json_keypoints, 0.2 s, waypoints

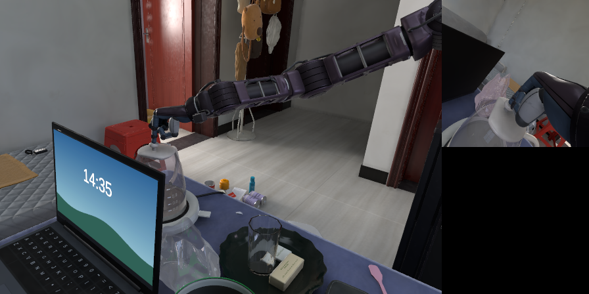R 504 -656 228, 29 -34 -89, 28 -86 42, 0, tips 18 37 67, 14 40 105, 5 37 63, -8 34 55, -19 32 51. Camera 963 -85 512, -72 -57 -38, -63 78 3
{"arm": {"points": [469.0, -615.5, 335.4, 500.9, -647.9, 223.9, 506.6, -665.1, 232.3], "thumb": [18.0, 37.2, 67.3], "index": [14.4, 40.2, 104.6], "middle": [5.1, 36.6, 62.6], "ring": [-8.1, 33.7, 55.3], "little": [-19.1, 32.4, 50.6]}}

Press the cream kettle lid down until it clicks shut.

{"arm": {"points": [457.6, -600.0, 350.2, 488.8, -630.9, 238.1, 494.5, -648.2, 246.3], "thumb": [17.9, 37.1, 67.6], "index": [14.1, 37.9, 104.1], "middle": [5.0, 36.7, 63.1], "ring": [-8.1, 33.8, 55.3], "little": [-19.1, 32.4, 50.5]}}
